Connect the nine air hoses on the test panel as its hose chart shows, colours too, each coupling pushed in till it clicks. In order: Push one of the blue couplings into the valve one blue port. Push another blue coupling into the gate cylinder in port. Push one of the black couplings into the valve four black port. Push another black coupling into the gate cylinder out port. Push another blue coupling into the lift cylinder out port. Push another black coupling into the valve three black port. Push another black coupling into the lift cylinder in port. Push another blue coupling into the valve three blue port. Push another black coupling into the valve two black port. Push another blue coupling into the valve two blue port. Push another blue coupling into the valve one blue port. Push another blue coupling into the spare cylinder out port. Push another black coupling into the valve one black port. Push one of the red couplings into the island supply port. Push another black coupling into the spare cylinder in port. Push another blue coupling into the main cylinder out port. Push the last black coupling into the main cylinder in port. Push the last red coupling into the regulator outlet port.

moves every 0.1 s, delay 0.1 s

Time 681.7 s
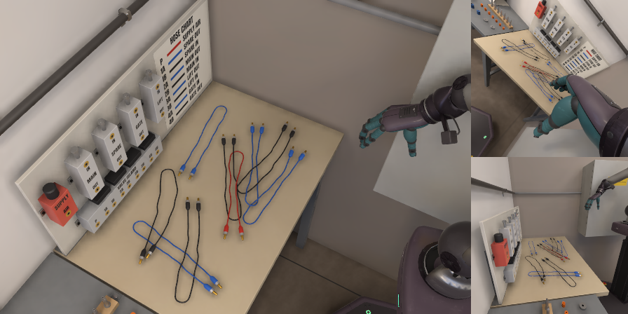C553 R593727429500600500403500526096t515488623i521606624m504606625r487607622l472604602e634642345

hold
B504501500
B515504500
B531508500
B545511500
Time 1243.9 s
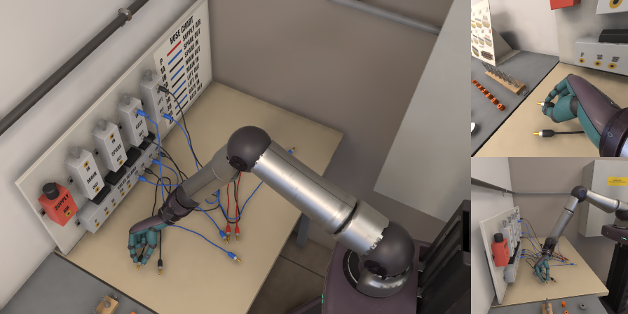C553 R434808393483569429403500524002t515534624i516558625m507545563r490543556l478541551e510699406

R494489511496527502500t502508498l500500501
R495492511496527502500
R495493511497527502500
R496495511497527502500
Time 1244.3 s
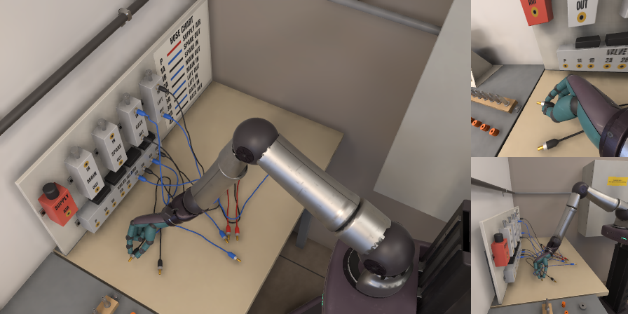C553 R430804397462565435414500550002t516535624i516559625m507545564r490542557l478541552e513694407

R496495511498527502500i501492498
R497496512498527502500t501510497i502490497
R496495513498527502500t501511497i502489496r500500499l501500499
R497496513499527502500t501513496i502487495m500500499
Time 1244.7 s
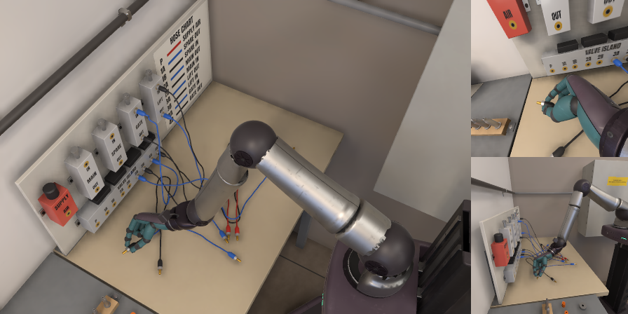C553 R428802400444563446431500572002t516535624i516558626m507545564r490543557l478541552e511691402

R497496514499527502500t502514495i502486495r500501499
R497497514499528502500t502516494i502485494
R497496515499528502500
R498496516500528502500
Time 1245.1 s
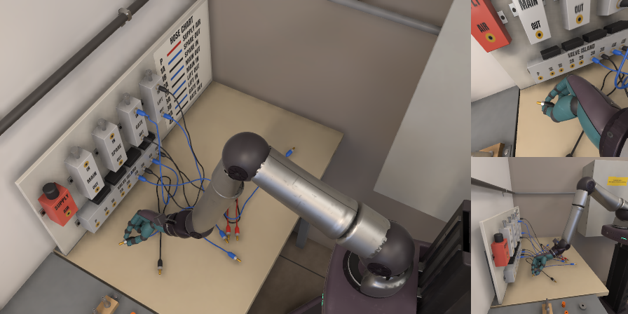C553 R426801405430561463454500589001t516535624i516558625m507545563r490543556l479541551e507690393

R498496517500528501500
R499497519500527500500
R499497521500527500500
R500498524501527498500
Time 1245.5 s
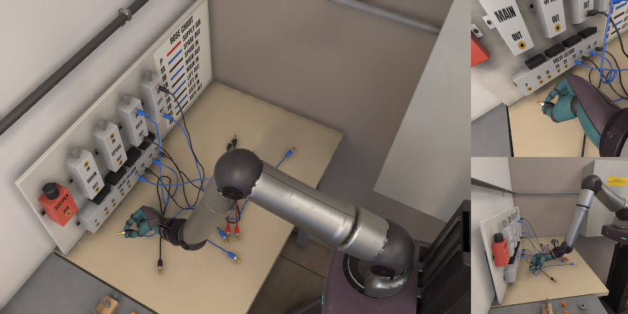C553 R425800411421560485481500598001t516535624i516558625m507545563r490543556l479541551e504690383

R501498526501528497500
R503498529500528496500
R505499532499527495500
R506499535498526493500
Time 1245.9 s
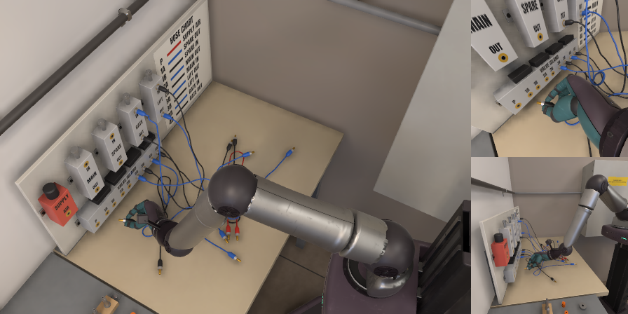C553 R425800420422562508510499600001t516535624i516558625m507545563r490543556l479541551e501692374

R507500539497526492500
R509501541496524490500
R509503542495521490500t502511497i502489497
R508504539495516491500t500507498i501493498
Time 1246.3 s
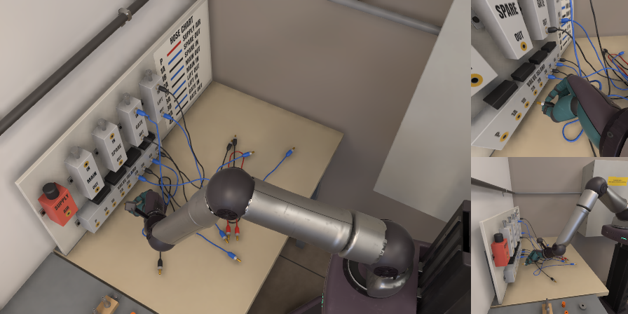C553 R427800432431567527536500593001t516535624i516558625m507545563r490543556l479541551e500695376

R506503534496511494500
R504503524498506496500m500500501
R503501514499503498500r500499501l500500501
hold
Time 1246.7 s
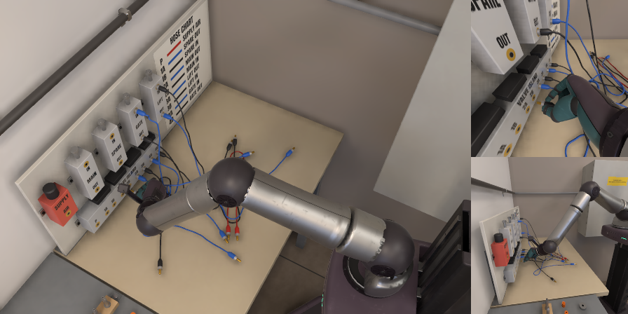C553 R429802443441574533549500587002t516535624i516558626m507545563r490543556l479541551e501698384

R501499502
hold
hold
hold
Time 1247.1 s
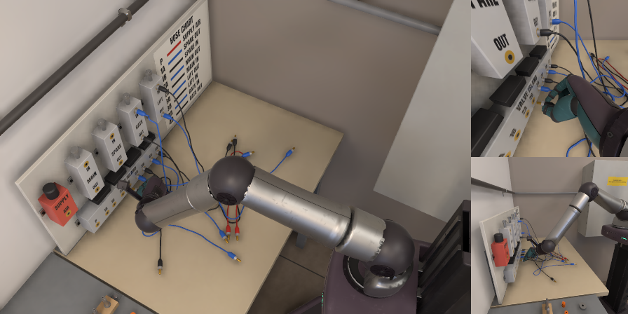C553 R429802444442575534550500586002t516535624i516558626m507545564r490542557l478541552e501698385

R499498502501501501500
R497498503501502502500
R496498504
R496499504
R497499503
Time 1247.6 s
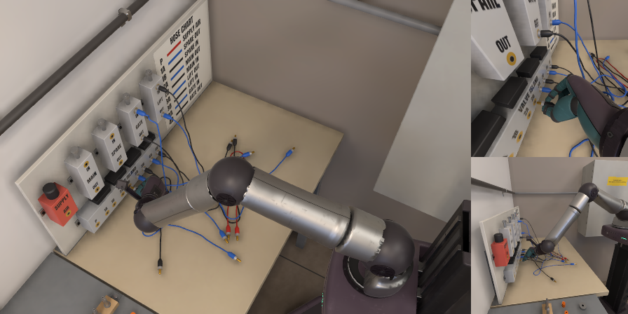C553 R428802445442574535551500586002t516535624i516558626m507545564r490542557l478541552e501699385

hold
hold
hold
hold
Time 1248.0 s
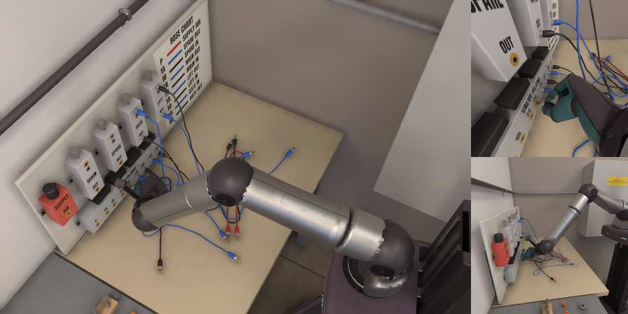C553 R427801446442573535552500586002t516535624i516558626m507545564r490542557l478541552e500700386

R499499501t500509498i502491497
R498498501r499501499l500500499
R497498502m500500499
R498499501500501500500i501491497
R499499501500502500500i500496499
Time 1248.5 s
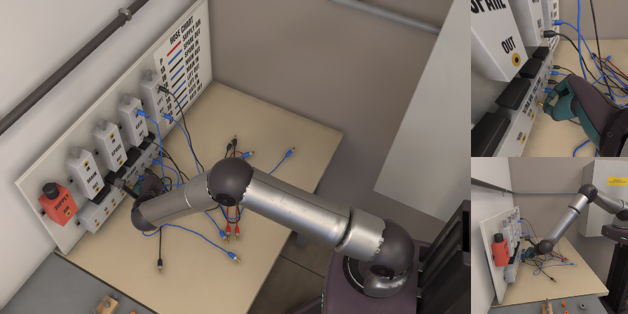C553 R426801446442573535552500586000t516540623i517552624m507545564r490543557l478541551e500700386

Rt500505498i500495498
R500499500500502500500t499501501i499501502m500499511r501497510l501498509
Ri500500502
Rt500502501i500499501
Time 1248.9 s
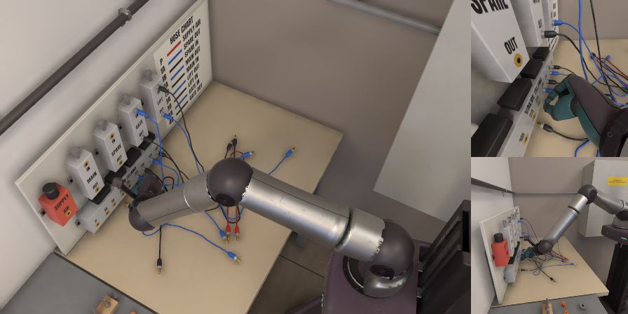C553 R426801446443573536553500585000t515540623i517553624m507544565r490542558l478541553e500701386

Rt500505500i501494498l500500502
Rt500506500i501494498
hold
Rt501506499
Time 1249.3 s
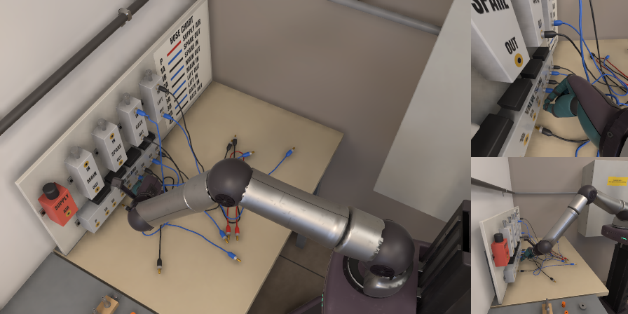C553 R425801446443573537554500584000t514541625i517552626m507544574r490540566l479539560e500702386

Rt501506499
hold
hold
Rt501512496i501493497r500500499l500500499
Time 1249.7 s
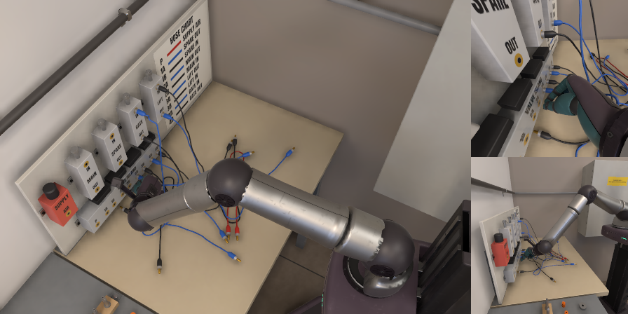C553 R425801446443573537554500584000t514542626i516553626m507544574r490540566l479539560e500702386

Rt502519493i502485494m500499497r500500497l500500497
Rt503525490i504479491m500500497l501500497
Rm500500497r500500497
Rm500500497r500500497l501501498
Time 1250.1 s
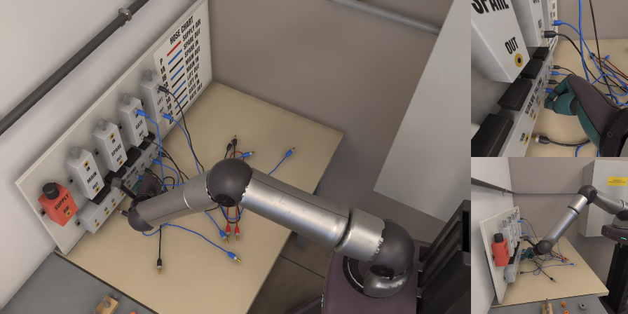C553 R425801446443573537554500584000t514545625i516554626m507544572r491540564l479539557e500702386

Rm500500497l500500498
Rm500500497r500500497l500500498
Rm500500497r500500497l500500498
Rm500500497l500501498
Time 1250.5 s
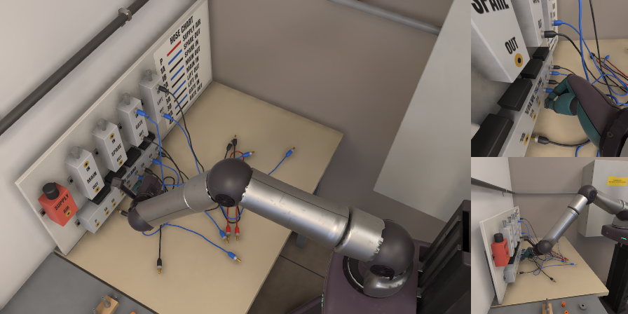C553 R425801446443573537554500584000t513545625i516554626m507544568r491540560l479540555e500702386

Rm500500497r499501497l500501498
Rm500500497l500501498
Rm500500497l500501498
Rr500501499
Rm500500498r500502499
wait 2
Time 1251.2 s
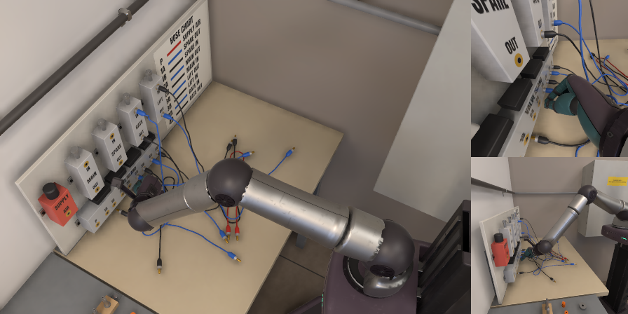C553 R425801446443573537554500584000t513545625i516554626m507545563r490543556l478542551e500702386

hold
Rr500501500
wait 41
R503499496500499500500t503518493i503482492m500500501r500500501l500500501
R504500491500498501500t502503498i501495497m500500502r500499502l501499503
R503501484501497501500t501487500i497508499m500500506r500499505l501497505
R500503478501496502500t502485500i494513500m500499509r500498508l500499504
R496506475501496502500t501484500i497511500m500499508l500499503
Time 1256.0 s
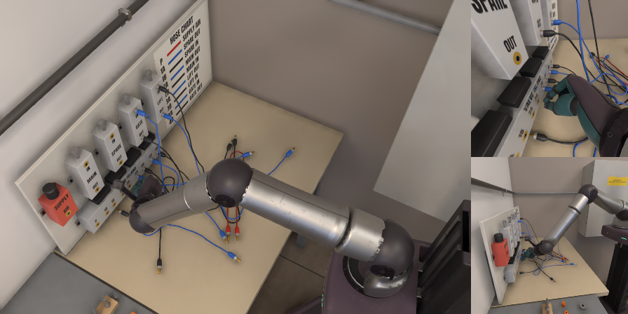C553 R426801444442573536553500585000t513543624i518555625m507545566r490542559l479540554e500700385

R492508475501496502500t500491500m500498504r500499504
R489511477501496502500m500500502l500500502
R487513480r500500501
R487516484501497501500l500500502
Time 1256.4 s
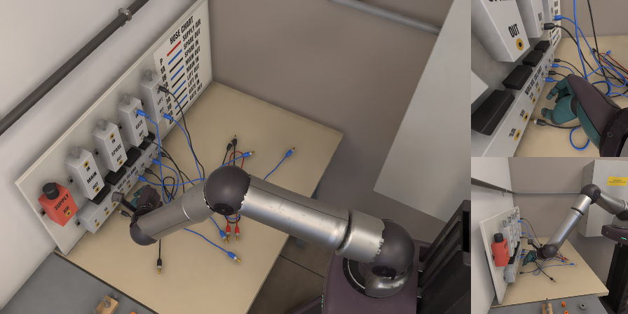C553 R424804437439571534549500587011t515528624i516565625m507543573r490541565l478539557e499702381

R488517489
R491516493
R494513497
hold
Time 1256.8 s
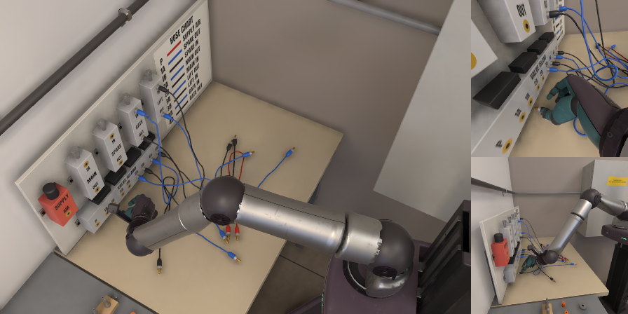C553 R420809432438571533547500588012t515528625i515566625m507544574r490541566l478539559e497707379

R499504500
hold
hold
hold
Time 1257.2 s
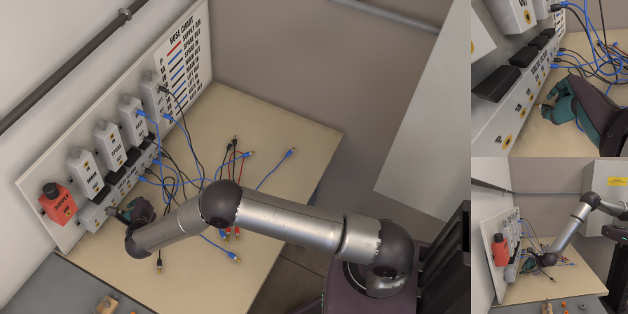C553 R419811432438571533547500588012t515528625i515566625m507544574r490541566l478539559e496710379

hold
hold
hold
R502499501
hold
hold
R501499501
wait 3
R498506502500500501500
R495512503500500502500
